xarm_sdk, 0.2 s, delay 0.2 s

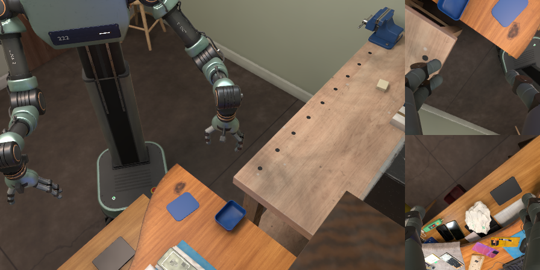R 545 -236 274, 0 0 -100, 0 100 0, 126, tips 0 -75 146, 12 74 147, -12 74 147. L 478 409 294, 0 -1 -100, -41 -91 1, 87, tips 0 55 146, 12 -49 147, -12 -49 147. Camera 1198 181 1292, -61 13 -78, 21 98 0
right.set_servo_cartesian([544.8, -236.2, 273.5, -179.8, -0.1, -180.0])
right.set_gripper_position(850)
right.move_thumb(0.0, -74.9, 145.6)
right.move_index(11.5, 73.6, 146.7)
right.move_middle(-11.5, 73.6, 146.7)
left.set_servo_cartesian([478.0, 408.9, 294.1, 179.6, 0.0, -24.4])
left.set_gripper_position(586)
left.move_thumb(0.0, 54.6, 146.0)
left.move_index(11.5, -49.5, 146.9)
left.move_middle(-11.5, -49.5, 146.9)

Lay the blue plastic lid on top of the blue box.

right.set_servo_cartesian([544.4, -237.0, 273.3, -179.9, -0.1, -180.0])
left.set_servo_cartesian([520.1, 326.7, 265.5, 179.8, -0.2, -42.0])
left.set_gripper_position(490)
left.move_thumb(0.0, 48.6, 146.0)
left.move_index(11.5, -47.6, 146.8)
left.move_middle(-11.5, -47.6, 146.8)
